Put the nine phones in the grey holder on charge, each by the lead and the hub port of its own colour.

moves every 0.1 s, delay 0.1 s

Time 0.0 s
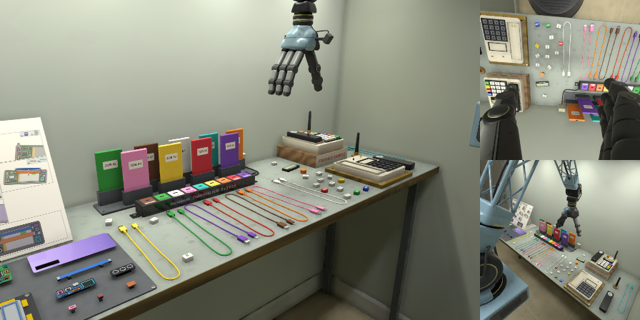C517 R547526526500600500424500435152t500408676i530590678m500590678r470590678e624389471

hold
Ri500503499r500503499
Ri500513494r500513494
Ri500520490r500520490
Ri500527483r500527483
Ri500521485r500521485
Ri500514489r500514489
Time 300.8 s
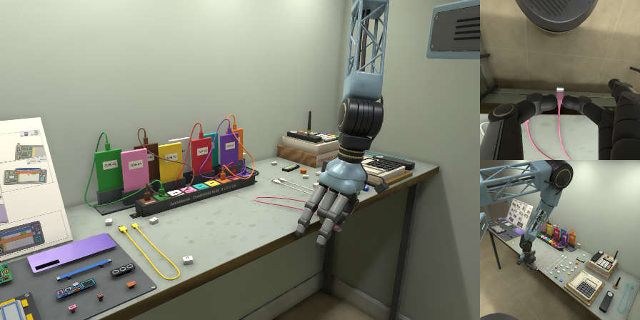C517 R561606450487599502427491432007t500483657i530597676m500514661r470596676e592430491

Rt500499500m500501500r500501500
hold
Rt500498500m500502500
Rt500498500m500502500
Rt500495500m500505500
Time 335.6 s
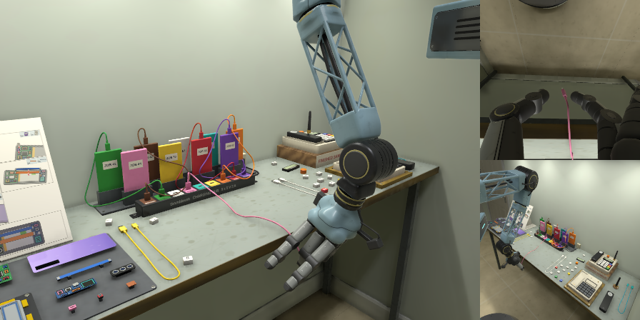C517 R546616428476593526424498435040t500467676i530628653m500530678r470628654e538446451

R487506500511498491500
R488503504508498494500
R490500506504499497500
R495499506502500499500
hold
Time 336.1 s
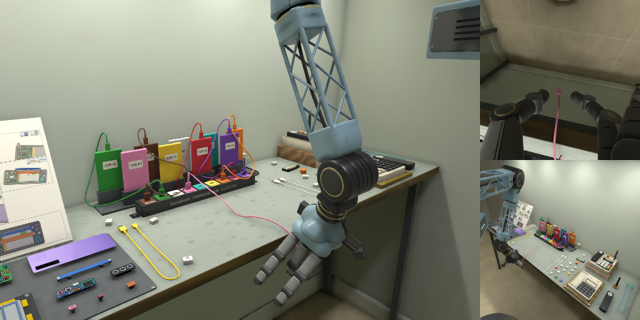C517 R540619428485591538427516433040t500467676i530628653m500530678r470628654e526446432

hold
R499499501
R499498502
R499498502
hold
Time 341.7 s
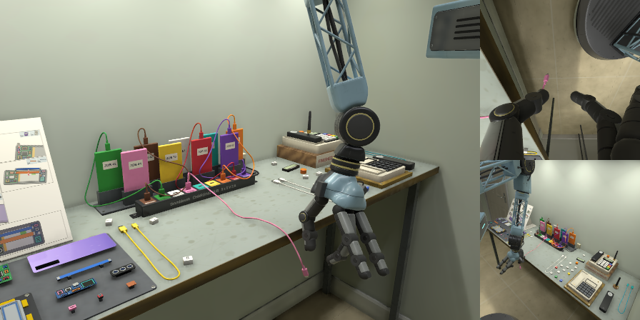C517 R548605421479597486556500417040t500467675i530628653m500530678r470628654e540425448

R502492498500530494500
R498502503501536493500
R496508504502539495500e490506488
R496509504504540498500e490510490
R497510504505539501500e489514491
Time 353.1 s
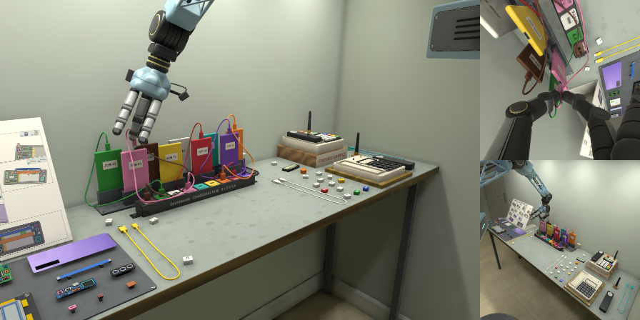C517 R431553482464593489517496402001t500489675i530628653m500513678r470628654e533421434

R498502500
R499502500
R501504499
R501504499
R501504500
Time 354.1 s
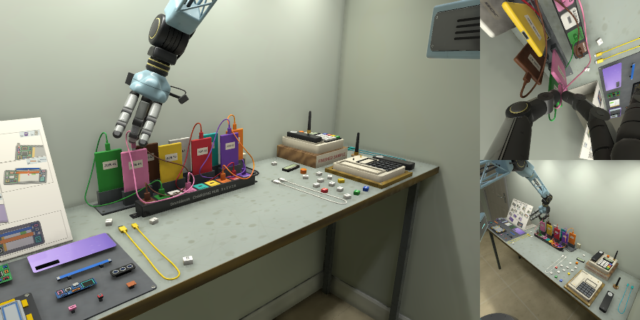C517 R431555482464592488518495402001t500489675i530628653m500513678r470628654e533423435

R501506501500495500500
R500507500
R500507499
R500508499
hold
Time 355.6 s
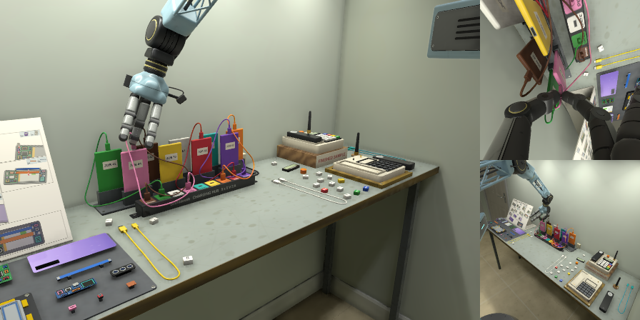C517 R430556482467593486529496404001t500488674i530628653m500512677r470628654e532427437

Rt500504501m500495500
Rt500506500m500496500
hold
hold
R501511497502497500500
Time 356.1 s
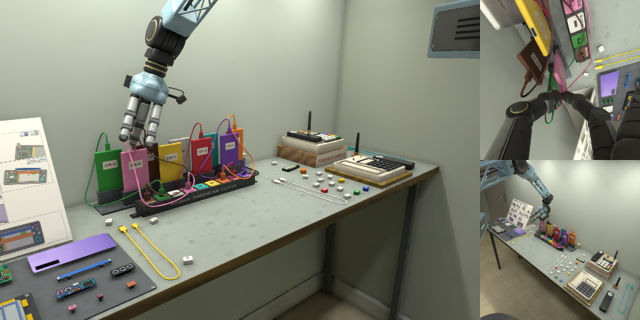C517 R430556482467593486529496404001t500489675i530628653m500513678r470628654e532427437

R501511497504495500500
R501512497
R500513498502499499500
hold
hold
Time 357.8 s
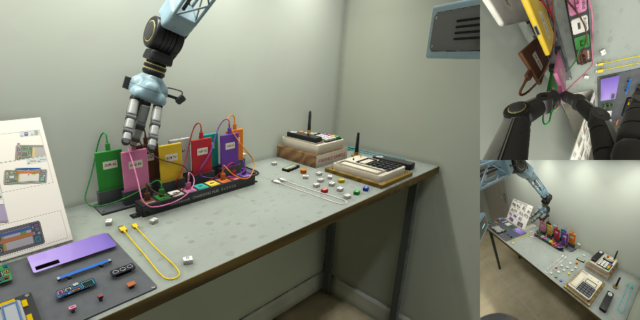C517 R430557482468594489534501406002t500486675i530628653m500512677r470628654e532426435

Rt500493499m500504499
Rt500490501m500504499
Rt500490502m500505500
Rt500492502m500507501
Rm500508502
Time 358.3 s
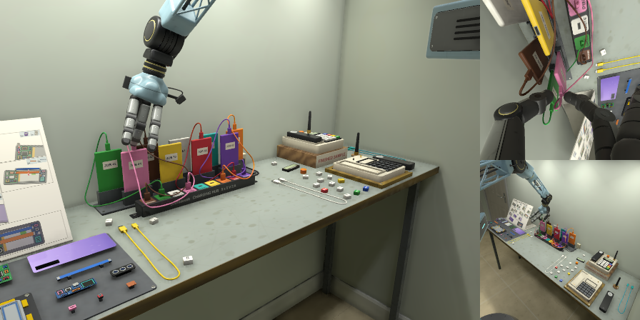C517 R430557482468594489533501406020t500475674i530628653m500518676r470628654e532426435

Rt500497501m500508502
Rm500506501
hold
hold
R502494501e500496498
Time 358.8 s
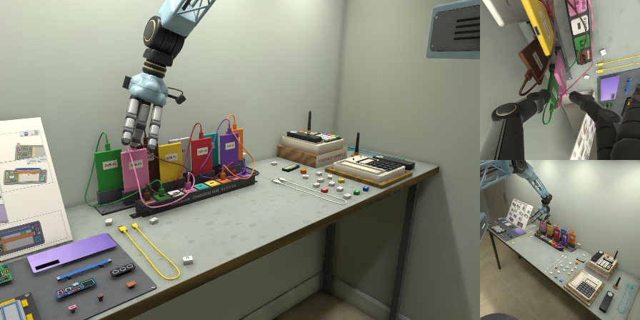C517 R430557482468594489533501406034t500470676i530628653m500527678r470628654e532426435

R505488502e502489497
R507480502e504483499
R509476502e507478499
R509476503e507479499
R508478503e506482499
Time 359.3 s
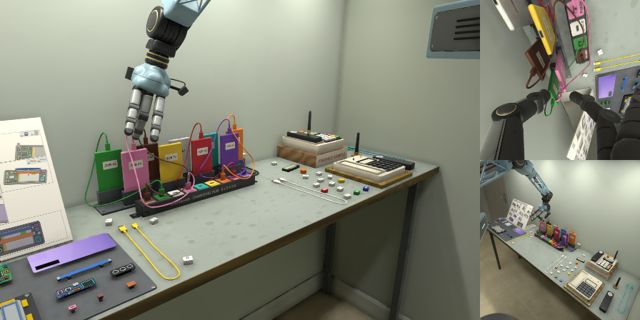C517 R433550483468594489533501406035t500470676i530628653m500528678r470628654e534419434

R505486502e504489499
Re501497500
hold
hold
R513495505503505497500t500484498i500496503m500516497r500497503
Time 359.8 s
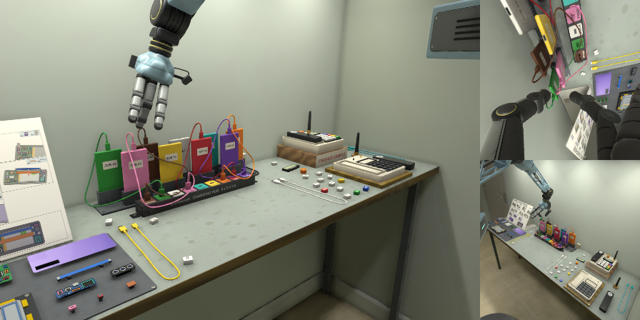C517 R435544484468594489533501406035t500470676i530628653m500528678r470628654e535414434

R527491510508510494500t500487492m500513492
R539487513514516492500t500493487m500506487
R545487514519521492500t500502484m500496485e495465450
R546488515521522495500t500507489m500492490e496468450
R546491515522521498500m500491495e494477449
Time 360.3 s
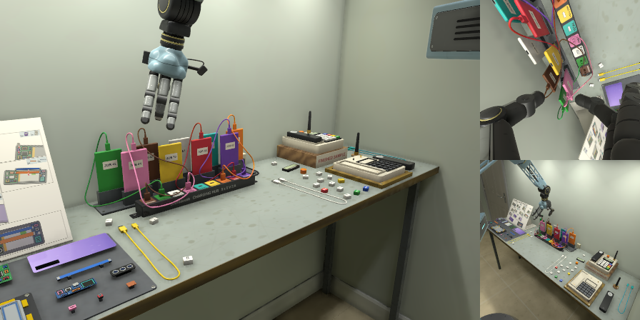C517 R449540490477596512514515402051t500461664i530620661m500536665r470625657e535402421

R547497517521519503500t500504498m500490499e490488447
R549505517521516508500t500503500m500489500e487499449
R551510519518513511500t500503501m500495500
R550515519511509513500t500505502m500495500
R547519519505505514500t500506501e512494533
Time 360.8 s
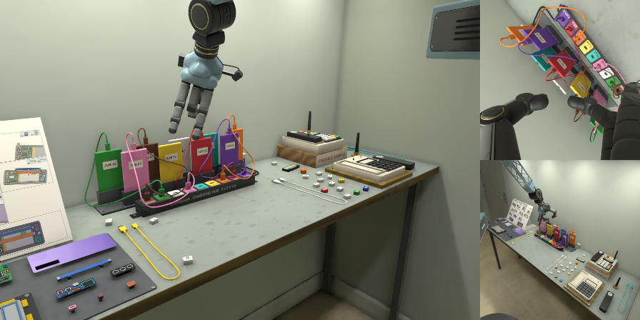C517 R473540499478583550481547414030t500469657i530619662m500522660r470625657e532395400

R539519516499502512500t500505500e519492548
R527516510495501508500t500504500e524492552
R519513507493500505500t500504500e528491553
R518512508492500503500t500501500
R519511510491500503500t500502498i500504496m500495498r500499501
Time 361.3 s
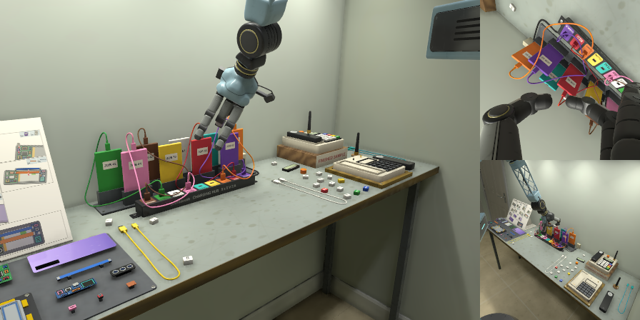C517 R491548506466579551468541415021t500475658i530619662m500520660r470625657e541392422

R519512509490500503500t500502499i500506495m500499500r500499500
R519514509488501501500t500502499i500505495m500497499
R519515510487502499500t500502501m500502501r500501498
R519515510486503498500t500501500i500504496r500503497
R519516509485503498500r500503497
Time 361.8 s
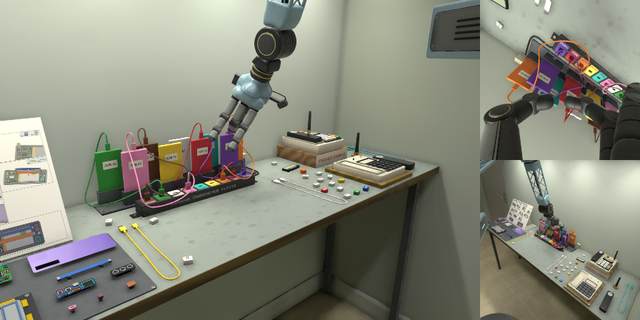C517 R500555511465586537465524410016t500478658i530620661m500517659r470620661e558391447

R523519513483505495500i500505496
R530526516479508490500i500505496r500503497
R534533518477511485500r500503497
R537538520478513482500i500501499r500503497
R538540519483512483500i500501499r500503497e493549521
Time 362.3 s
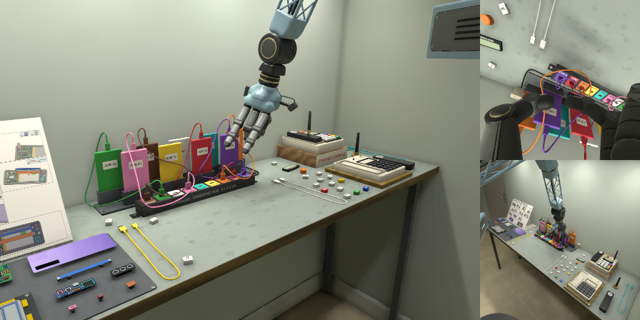C517 R514568518481598511454501411017t500478658i530624658m500519660r470618663e574402470

R538542518491507489500
R533541514i500502498r500505496
R523538509r500506495
R510529504
R502515501r500505496
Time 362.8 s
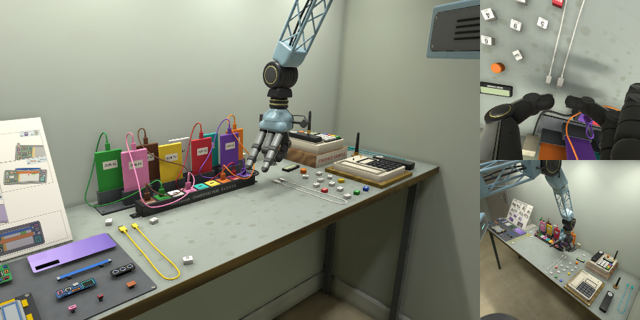C517 R532589525498600496444496417017t500478658i530623659m500519660r470618663e575422480

Rr500505496
Rr500505496
Rr500503497
hold
hold
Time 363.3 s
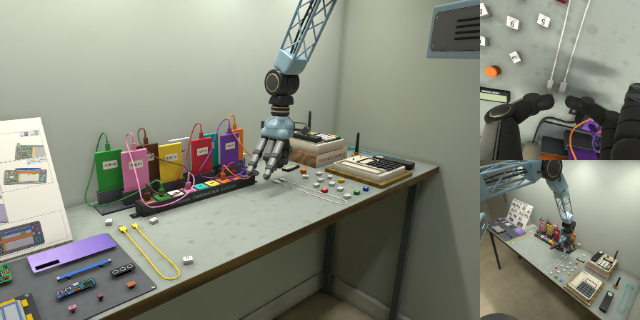C517 R533593526498600497445496417017t500478658i530623659m500519660r470623659e575425481

R501508497500497500500t500498500m500503500
R502516493500494500500
R501520492500494500500m500502500
R501517495500495500500
R501514497
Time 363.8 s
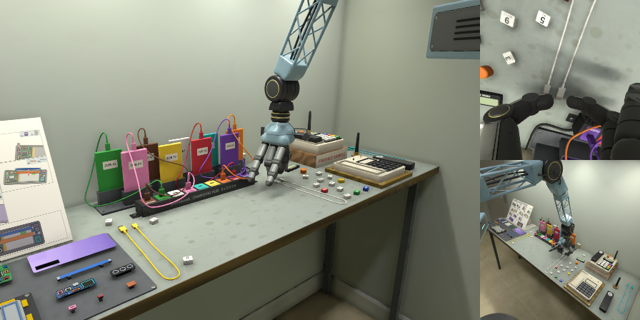C517 R533598524498600496450496414021t500477658i530623659m500521660r470624657e575429482

R501512499
R500509500
R500506500
Rt500498502
hold
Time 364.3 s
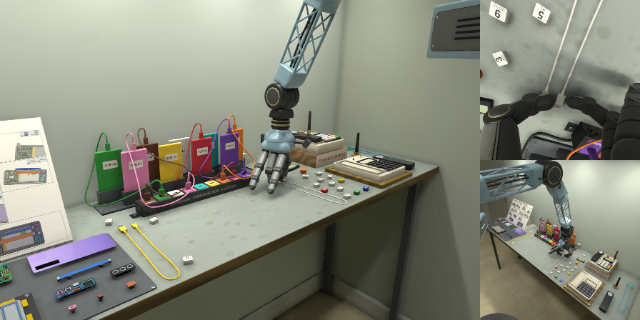C517 R533603523498600497452496412020t500478656i530623659m500521660r470624657e574433482

R500504499t500497504
hold
Rt500496505
hold
Rt500497504i500502498m500499500
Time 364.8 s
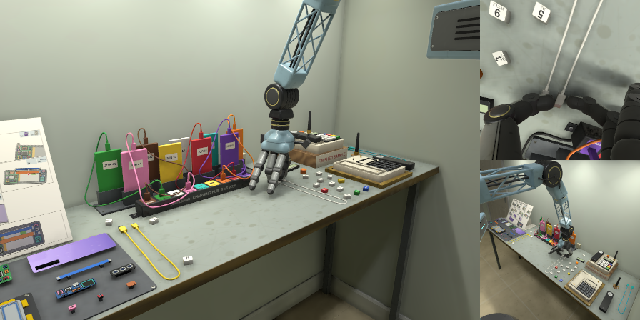C517 R533603523499600497452497412019t500478656i530623659m500521660r470624657e574433482

Rt500502503m500495500
Rt500503502
Rm500495500
Rt500502502m500495500
hold
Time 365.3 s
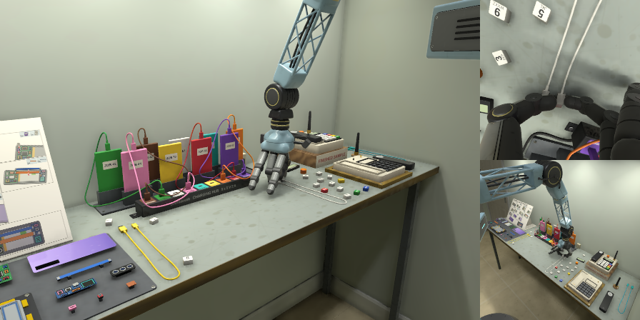C517 R533603523499600497452497412010t500483656i530622660m500516660r470624657e573433482

Rt500497501m500498498
Rt500499500i500501499m500495497r500497503
Ri500499501r500494505
Rt500501501i500498501m500495499r500494505
Ri500498502m500495498r500495504
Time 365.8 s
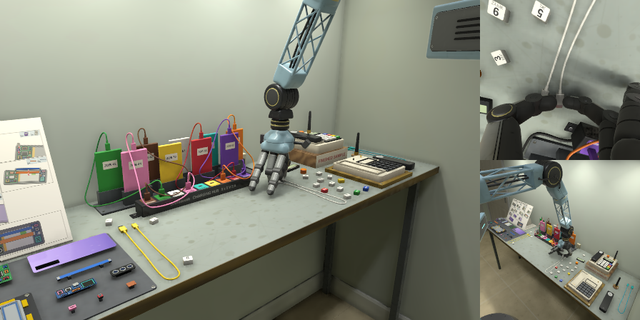C517 R533603523498600497452497412008t500483655i530620661m500514659r470620661e573434482

R501501500i500498502m500494498r500494504
R501498500t500503500i500494505m500493497r500493505
R501495500i500496503m500492496r500493505
R501491500t500505498i500497502m500491496r500493505
R500487500t500506497i500499500m500491496r500494504
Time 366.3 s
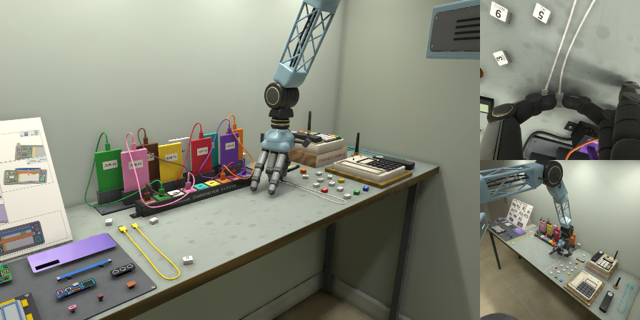C517 R533602523498600497452496412008t500482657i530614666m500513660r470611667e574433482

R499484500
R498484499t500508496i500502499m500489495r500496502
R498484498i500503498m500488494r500496502
R499489498t500509495i500502499m500487493r500495503
R500495499i500499501m500486492r500494503
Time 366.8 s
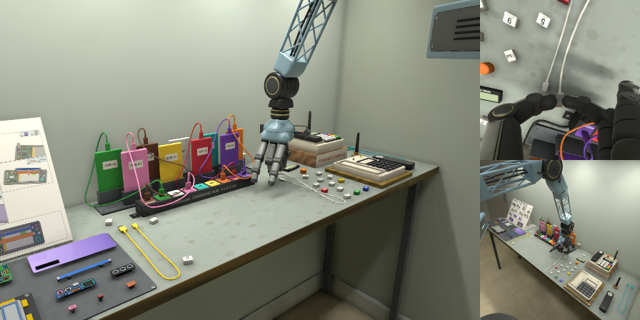C517 R532594523498600497452496412007t500483657i530611668m500513661r470604672e575426481

Rt500508496i500497502m500487493r500494503
Rr500495502
R500499500t500507496m500488494r500496502
R501489495i500498501m500489494
R502475489t500506497r500498501e501473491
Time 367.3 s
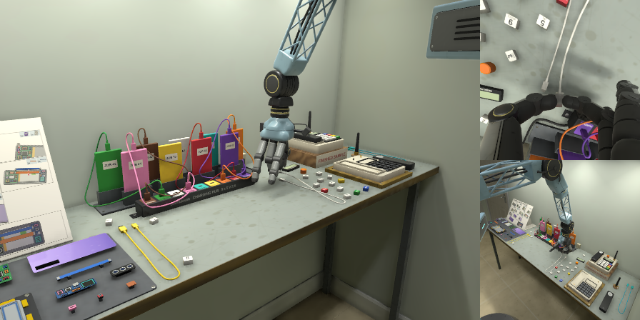C517 R532593522498600496452496412007t500483657i530608670m500514661r470596676e575425481

R504461481i500497501m500490495e501459485
R506453474i500496502m500491495e504451481
R506448470t500505497i500495503e507446478
R506446468i500494503m500492496e509446475
R506444468e510447472
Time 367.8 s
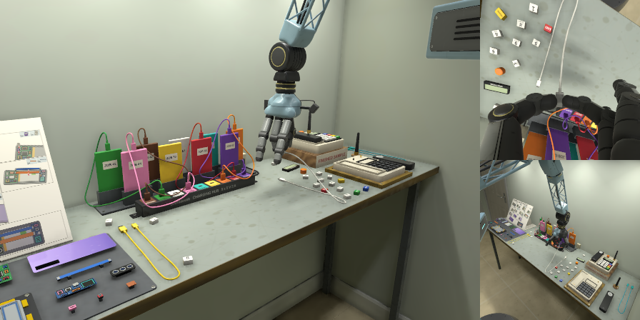C517 R535571511498600497452496412007t500483658i530602673m500514661r470595676e577404473

R506444468e512448469
R505442472i500497501e515450468
R504440475i500497501e517452467
R502439480i500497501e519455467
R500438483e521458467
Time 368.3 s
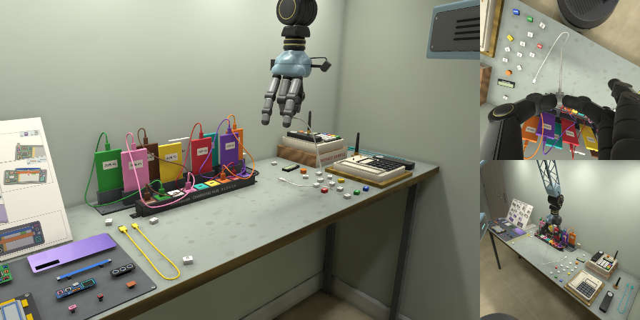C517 R537544497498600497452497412007t500483657i530596676m500514661r470595676e584376456

R497437488499500500500e522462467
R496436491e522466467
R494436494499502501500e522469468
R492436495500504501500
R487437495500506502500
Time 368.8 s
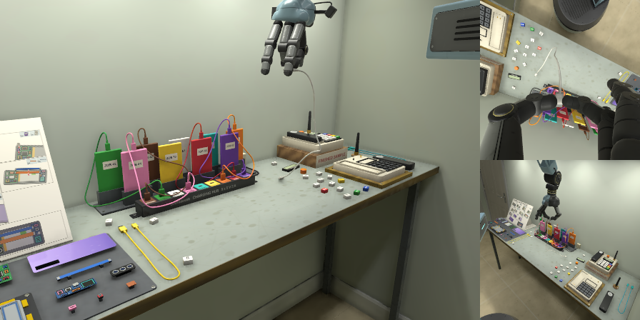C517 R535508491496600497450496413007t500483657i530595676m500514661r470595676e596357439

R481438494500507503500
R475441494500507504500
R469445494501507504500
R461452493501508504500
R453458493500508504500
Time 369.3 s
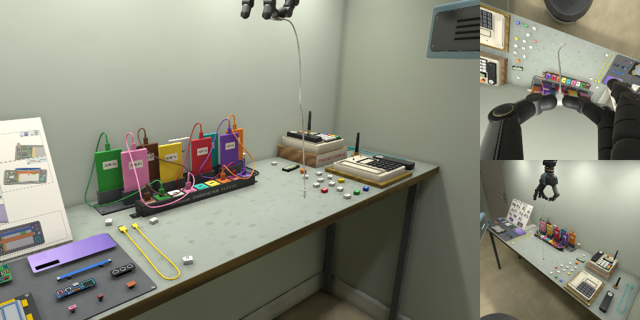C517 R523477488490599500440494420007t500483657i530595676m500514661r470595676e604346424

R446473495500508504500
R443488497501508504500e474510502
R452514494501508505500e472512505
R465536489500507505500e476512506
R488552485500506504500
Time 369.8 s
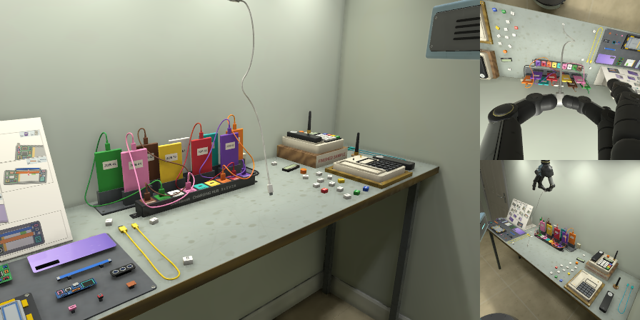C517 R497471484483599503429490430007t500483657i530595676m500514661r470595676e594349422

R506558482501505504500
R518558478501503503500
R523556474501502502500
R525554472
R526552470
